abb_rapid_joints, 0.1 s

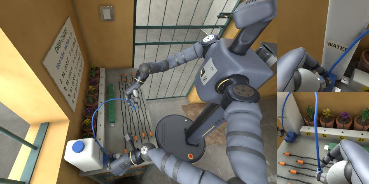R joints 50 2 -52 93 43 -76 67, 497 171 153, -32 57 -76, 95 25 -21, 1, tips 15 36 125, 16 59 126, 7 45 63, -10 43 56, -22 42 50. L joints 74 78 -106 105 12 -42 149, 566 447 64, 57 -32 -76, -50 -87 -1, 0, tips 18 -38 124, 17 -53 126, 7 -44 65, -9 -41 57, -21 -40 52. Torso joints 660. Base. Camera 445 584 751, 5 -66 -75, -99 -14 6
T_ROB_R: MoveAbsJ [49.9,2.0,-52.4,92.7,43.4,-76.1,66.8], vmax, fine, tool0;
T_ROB_R: g_MoveTo 1.3;
T_ROB_R: Set_thumb [15.1,35.8,124.6];
T_ROB_R: Set_index [15.6,58.9,125.9];
T_ROB_R: Set_middle [6.5,45.3,62.6];
T_ROB_R: Set_ring [-10.4,42.9,55.7];
T_ROB_R: Set_little [-21.9,41.5,50.5];
T_ROB_L: MoveAbsJ [74.3,78.1,-105.6,104.5,11.9,-41.8,148.6], vmax, fine, tool0;
T_ROB_L: g_MoveTo 0.0;
T_ROB_L: Set_thumb [18.4,-38.0,124.3];
T_ROB_L: Set_index [17.2,-52.8,126.0];
T_ROB_L: Set_middle [6.6,-43.9,65.0];
T_ROB_L: Set_ring [-9.4,-41.4,57.4];
T_ROB_L: Set_little [-21.0,-39.7,52.3];
Set_torso [660.2];
Set_base [0.0,0.0,0.0];

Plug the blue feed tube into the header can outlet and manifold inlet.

T_ROB_R: MoveAbsJ [50.0,2.0,-52.2,92.9,43.5,-76.3,66.9], vmax, fine, tool0;
T_ROB_R: g_MoveTo 0.1;
T_ROB_R: Set_thumb [15.9,50.7,119.7];
T_ROB_R: Set_index [18.0,42.7,120.3];
T_ROB_R: Set_middle [6.5,45.4,62.7];
T_ROB_R: Set_ring [-10.7,43.0,55.6];
T_ROB_R: Set_little [-21.4,41.3,50.7];
T_ROB_L: MoveAbsJ [75.3,78.3,-105.2,105.5,15.3,-42.8,145.3], vmax, fine, tool0;
T_ROB_L: Set_thumb [19.3,-68.5,110.3];
T_ROB_L: Set_index [22.6,-21.1,109.0];
T_ROB_L: Set_middle [6.6,-45.0,62.7];
T_ROB_L: Set_ring [-10.4,-41.8,56.2];
T_ROB_L: Set_little [-20.6,-39.7,52.2];
